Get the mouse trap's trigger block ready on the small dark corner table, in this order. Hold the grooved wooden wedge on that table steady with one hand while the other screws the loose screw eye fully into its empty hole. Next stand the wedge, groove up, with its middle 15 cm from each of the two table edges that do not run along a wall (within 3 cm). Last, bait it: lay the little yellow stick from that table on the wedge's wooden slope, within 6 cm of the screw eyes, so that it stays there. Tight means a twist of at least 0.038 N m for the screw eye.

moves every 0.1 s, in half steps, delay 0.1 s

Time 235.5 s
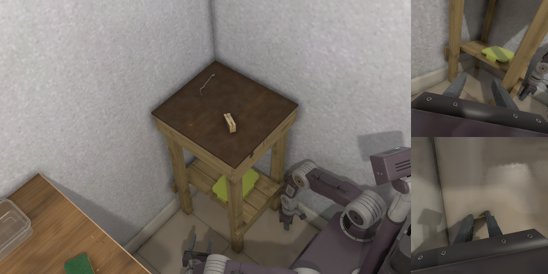C550 R562999523503600499447501415028e571882510 L462936475516531594599500483060e481859404

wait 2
R500494500
R500486500
R500474500
R500462500
R500450494
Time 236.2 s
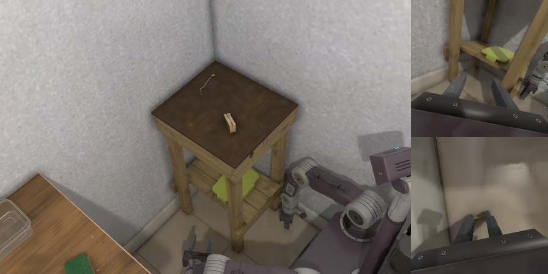C550 R562999523503600499447501415028e571879511 L462936475516531594599500483060e481859404

R499438489
R499430483
R498426477
R498424477
R498422477
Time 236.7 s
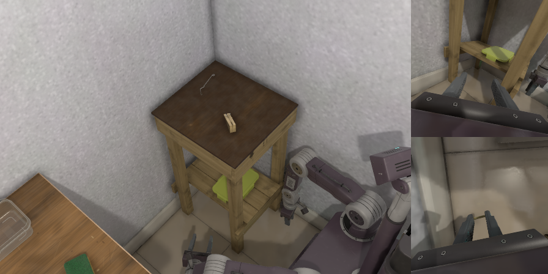C550 R562990520503600499447501415028e567862512 L462936475516531594599500483060e481859404

R500422476
R501424474
R500432476
R500442479
R500458484
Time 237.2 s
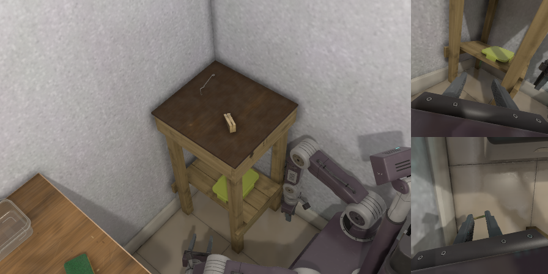C550 R561971514503600499447501415028e566842508 L462936475516530594599500483060e481859404

R502474491
R502488494
hold
hold
hold
hold
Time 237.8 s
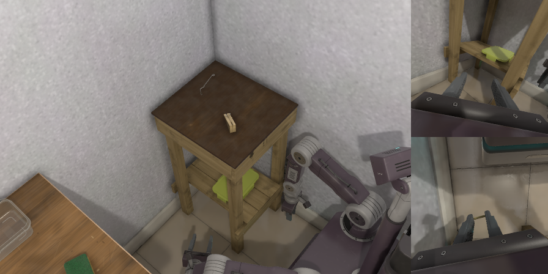C550 R561966512503600499447501415028e566835506 L462936475516531594599500483060e481859404

hold
R502496501 L500494500
R500490500e502492501 L500488500e500492500
R500482500e500484500 L501482498e500484500
R500476500e499478502 L501476498e500478500
R500470500e500472503 L500470500e500472500
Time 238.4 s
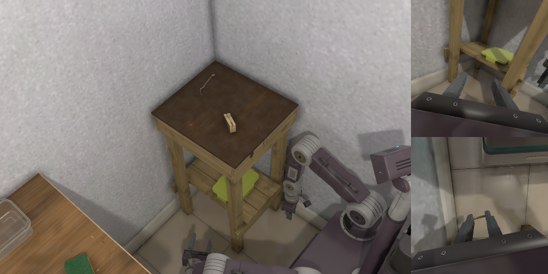C550 R561963513503600499447501415028e566832506 L462933475516531594599500483060e481856404

R500464500e499466502 L502462501e500466500
R501458498e500460500 L502456501e500460500
R501452498e501454498 L500450500e500454500
R500446500e504448498 L501446498e500448500
R500448500e503450500 L501448498e500450500
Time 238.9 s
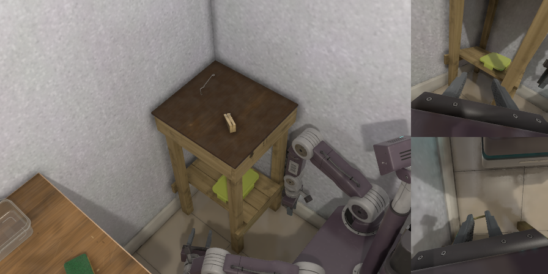C550 R561952512503600499448500415028e567821505 L462921475516531594599500483060e481844404

R500452500e502454501 L500452500e500456500
R500454500e500456500 L500454500e500456500
R500454500e502456501 L503454500e500458500
R500456500e502458501 L503454500e500458500
R502460501e500460503 L500458500e500460500
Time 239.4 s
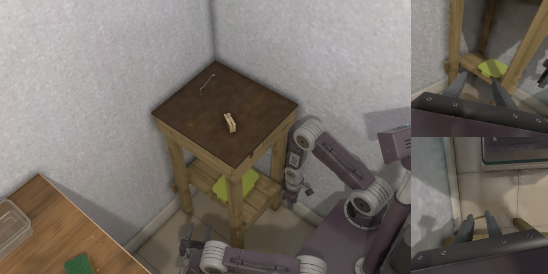C550 R561940513503600499448500415028e567809505 L462909475516531594599500483060e481832404

R503458500e500460503 L500458500e500460500
R501454498e500456500 L500454500e500458500
R500456500e500458500 L501454498e500458500
R500456500e500458500 L501454498e500456500
R500456500e500458500 L502456501e500458500
